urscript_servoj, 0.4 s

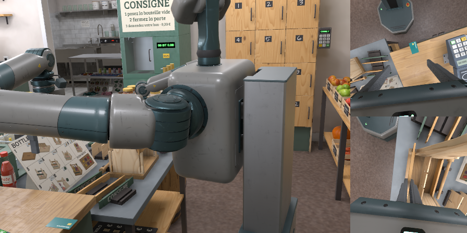R joints 96 68 -112 98 -90 73 -71, 561 -492 148, 0 0 -100, 98 19 0, 8. L joints 99 32 -82 110 -79 99 -101, 544 119 360, 0 0 -100, 0 100 0, 128. Torso joints 744. Base. Camera -265 891 724, 42 -87 -28, -91 -42 -5
servoj([1.6682, 1.1796, -1.9485, 1.7126, -1.5775, 1.2791, -1.2383]) # right
rq_move(239) # right
servoj([1.7227, 0.5601, -1.4363, 1.9168, -1.3764, 1.7281, -1.7610]) # left
rq_move(0) # left
set_torso([0.744])
set_base([0.000, 0.000, 0.0000])

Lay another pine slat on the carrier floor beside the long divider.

servoj([1.6401, 1.1729, -1.9534, 1.7001, -1.5886, 1.2497, -1.2403]) # right
rq_move(255) # right
set_base([0.000, 0.000, -0.0002])
